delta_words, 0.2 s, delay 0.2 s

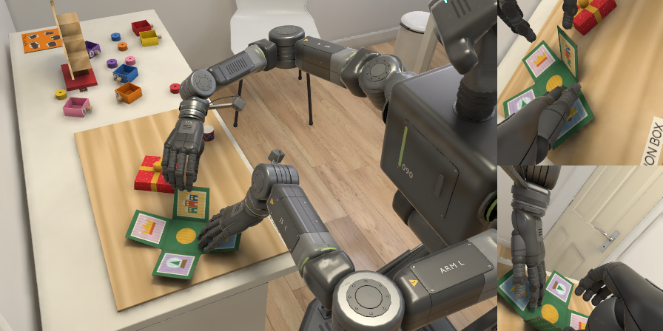R -123 750 737, -6 89 -45, -13 -45 -88, 44, tips 15 17 124, 21 76 125, 4 77 125, -12 77 122, -28 79 110. L 8 838 645, 25 97 -2, 95 -25 -20, 29, tips 55 -104 74, 27 -143 97, 4 -153 101, -17 -145 97, -39 -121 88. Base. Camera 1664, 1 69 72, 100 -1 0

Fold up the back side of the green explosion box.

R left 30 up 17 near 9 tipaway 10 cw 9 tipright 6 close 1t500500500i500499500m500500500r500499500l500500500 L right 1 down 2 tipright 1 close 2t500500500i500500500m501503504r500500500l499498497 B500500500
